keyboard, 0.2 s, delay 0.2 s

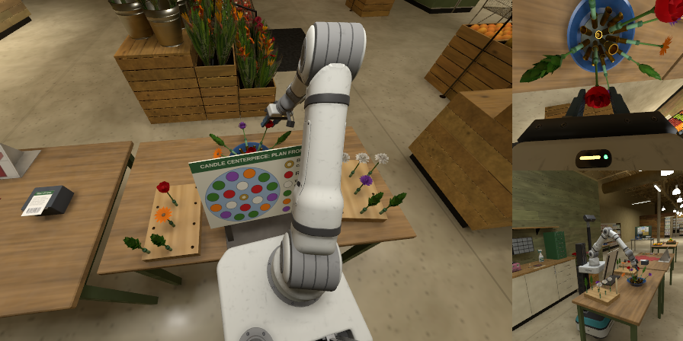R 55 601 703, -44 87 22, -86 -33 -39, 43. Base. Head -14 54. Camera 830, 0 81 59, 100 0 0

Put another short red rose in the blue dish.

> a3 f10 s2 x3
